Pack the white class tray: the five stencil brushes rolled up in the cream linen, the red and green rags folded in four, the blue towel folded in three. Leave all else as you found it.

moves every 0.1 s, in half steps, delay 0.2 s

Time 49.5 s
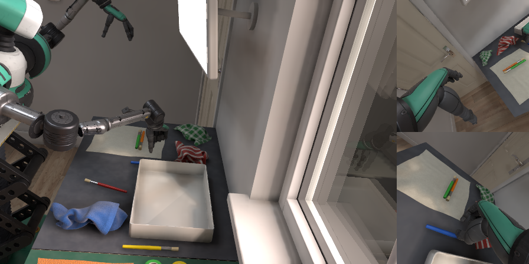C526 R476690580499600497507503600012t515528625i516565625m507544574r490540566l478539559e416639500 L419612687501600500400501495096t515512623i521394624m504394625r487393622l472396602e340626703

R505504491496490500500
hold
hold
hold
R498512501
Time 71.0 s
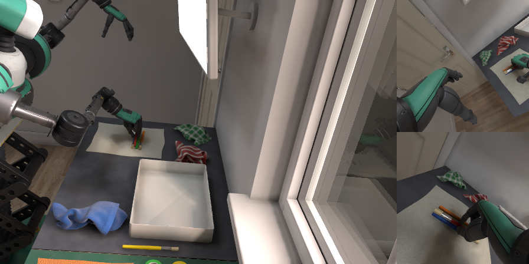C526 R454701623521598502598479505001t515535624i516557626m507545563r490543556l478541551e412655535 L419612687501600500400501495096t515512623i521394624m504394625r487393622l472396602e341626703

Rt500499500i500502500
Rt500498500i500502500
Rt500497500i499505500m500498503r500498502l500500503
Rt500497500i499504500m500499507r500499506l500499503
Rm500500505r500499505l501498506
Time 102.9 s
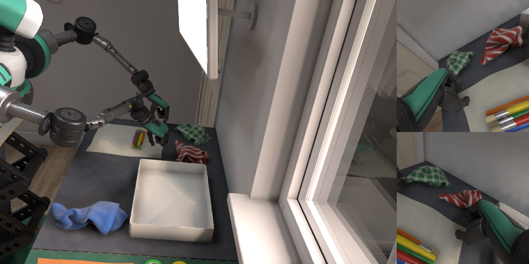C526 R480696599499598521600500505014t515527624i516567625m506543574r490541566l478539560e417642510 L478696650500598479400499495009t515471623i515436625m506457574r490460566l479461560e382611689

L500500500
R500502500 L500502500
R497512499499500498500 L503512501501500497500e506496495
R496522500 L505520502500500496500e511496491
R494528501501500497500 L504524500500500496500e515500489
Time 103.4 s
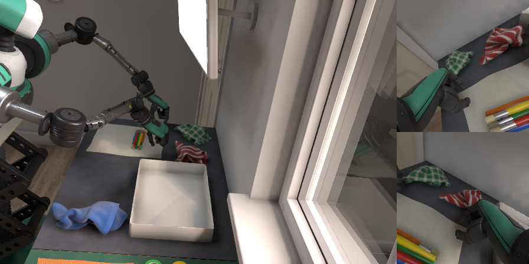C526 R480696599499598521600500505014t515527624i516567625m506543574r490541566l478539560e417642510 L478696650501598479400500495012t515473624i515434625m506456575r490460566l479461560e383611688

R496526500 L504524500500500496500e513500490
R496522500 L500520500e508502494
R497516499 L498512501e505500496
R500510500 L500506500e504504498
R500504500 L500504500e500502500
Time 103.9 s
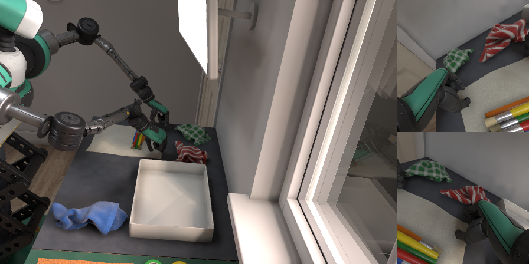C526 R479703599500598521600499505014t515527624i516567625m506543574r490541566l478539560e416645510 L479702650504598480400503495012t515473624i515434625m506456575r490460566l479461560e386611686

R498508501
hold
R500500500
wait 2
R502502499 Lt500501501
R502504499 L500502500
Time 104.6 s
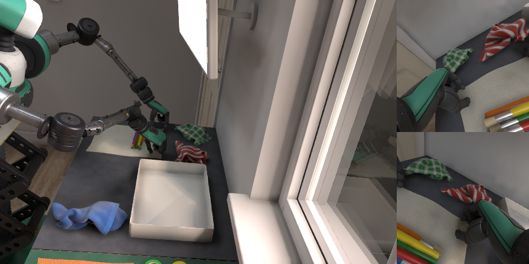C526 R479704598500598521600498505014t515527624i516567625m506543574r490541566l478539560e416646511 L479703650504598480400503495012t515472624i515434625m506456575r490460566l479461560e386611686

R500504500
Rt499501500 Lt500502500
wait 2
R498504501t499502500i499498500 Lt500501500
R497504499t500504499i500497499 L498504501t501495499i501505499m500500499r500500499
R497504499t501511497i501490497m500500498r500500498l500500498 L496502500t501489497i502511497m500500497r500500497l500500498
R497504499t501513497i502488497m500500497r500500497l501500497 L496502500t501487497i502512497l500500497
R496502500t501516495i502485495m500500497 L496502500t501485495i502513495m500500497r500500497
R496500500t501509497i501492497m500500497r500500497l501501497 L496500500t501491497i501508497m500500497r500500497l501499497
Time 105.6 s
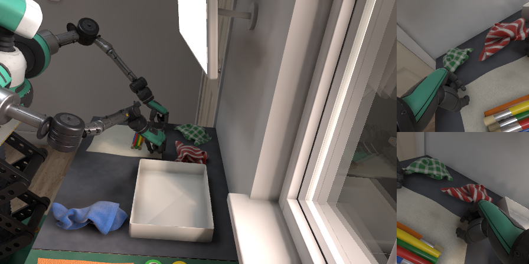C526 R478705598500598521600499505003t516534623i516560623m506543573r490541564l478539559e416646510 L478703650504598480400503495001t516465622i516442623m506456572r490460564l479461558e386612686

R494500501t501508497i501493497m500500497r500500497 L496498500t499507504i498493504m500500503r500500503l500500503
R494500501t499491504i498509504m500500504r500500504l500500503 L496498500t500507503i499493503r500500503l500500503
R494500501t499494504i499507504l500499504 L494498501t500504502i500497502m500500501r500499501l500500501
R496498500t499497503i499504503 L494500501t499500501i500502501m500500501r500500501l500500501
R496502500i500498501 L496500500t500495499i501505499m499500500
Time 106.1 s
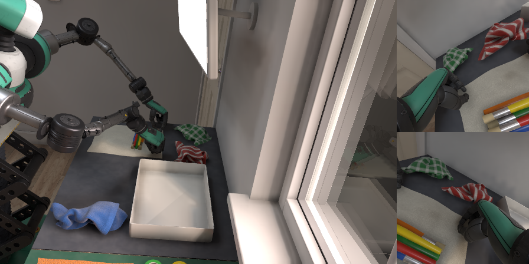C526 R477705598501598521600498505000t516539622i516557624m507543572r491540564l479539558e416646510 L477703650504598480400503495000t516463623i516442625m507457574r490460565l479461559e385612687

R496502500t500502499i501496499 L496500500t501487496i502513495m500500498r500500498l500500498
R496502500t501511497i502488496m500500497r500500498l500500498 Lt502480492i503519491m500500497l501500497
R496502500t501518493i503482492r500500497 L497500499m500500497r500500497
Rt501512496i502489496m500500497l501500497 Lt501485494i500515493m500500497r500500497l501499498
Rt501512495i502488495m500500497r500500497 Lt499503502i493497502m500500504r500500503l500500503
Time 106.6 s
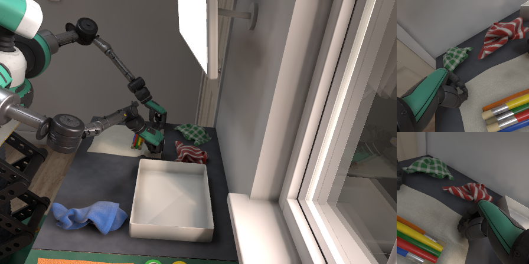C526 R476705598500598521600499505000t516543623i517554624m507544573r490541565l479539558e416646509 L476703650504598480400503495000t516457622i522448624m506457571r490460563l479461557e384612687

Rt499497502i499503502m500500503r500500503l500500502 Lt501504503
Rt500500502i500500502 Lt502502503i494499502
Ri500498501 Lt503499502i499504500
Rt500503500i501494499l500500501 Lt502497501i500506499
Rt500504500i501492498 Lt502496500i501506498
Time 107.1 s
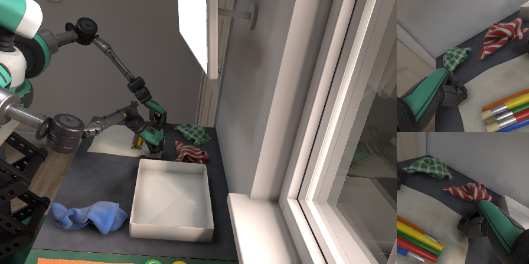C526 R476705598500598521600498505000t515543624i516555626m507543574r491540566l479539559e416646509 L476703649504598480400504495000t513457624i516445626m506457574r490460566l479461559e384612688

Lt503491496i502512496m500500498r500500499l500500499
Rt500504498 Lt504481493i504522491m500500497r500500497l500500497
Rt501514495i503483494m500500498r499500498l500500498 Lt505476490i505526488m500500497
Rt502522491i505475490m500500497r499500497l501500497 Lm500500497r500500497l501499497
Rt502525490i505474488m500500497r500500497 Lm500500497r500500497l501499498
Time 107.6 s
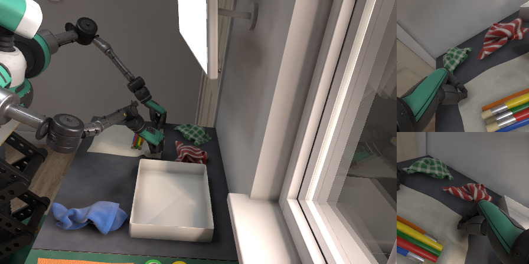C526 R476705598501598521600498505000t515543625i516554626m507544574r491540566l479539559e416646509 L476703649504598480400504495000t512456625i517448626m506456572r490460564l479461557e384612688

Rm500500497r500500497l501501497 Lt506477491m500500497r500500497l501499498
Rm500500497r500500497 Lm500500497r500500497l500500498
Rm500500497r500500497l500500498 Lm500500497r500500497l500500498
Rm500500497r500500497l500500498 Lm500500497l500500498
Rm500500497l500500498 Lm500500497r499499498l500499498
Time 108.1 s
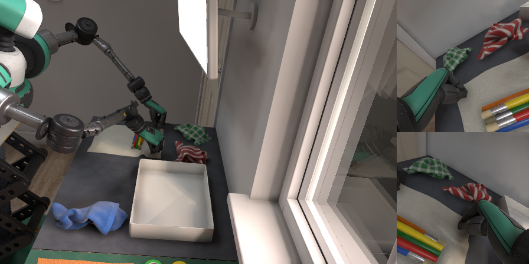C526 R476705599500598521600498505000t515544625i516552626m507544569r490540561l479540555e416646509 L476703649504598480400504495000t511455625i517449626m506456568r491460559l479460554e384612688

Rm500500497r500501497l500501498 Lm500500497
Rm500500497 Lr500499499l500499499
Rm500500497l500501499 Lm500499498r500498499
Rm500501498r500501499l500501499
Rl500501499
